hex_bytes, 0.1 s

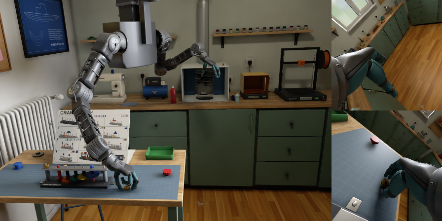R -204 642 1043, 0 100 0, 100 0 -9, 42, tips 15 18 124, 23 75 125, 7 76 125, -10 41 66. L 300 306 1902, 0 100 0, -81 0 58, 96, tips 15 12 123, 21 -106 124, 4 -106 125, -13 -107 122. Base. Camera 660, -1 28 96, 100 5 0

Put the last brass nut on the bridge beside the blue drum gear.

8008008008008008009597FF8218008007D98008007E0800800800800800800800800800800000800800800800800800800800800800800800800800800
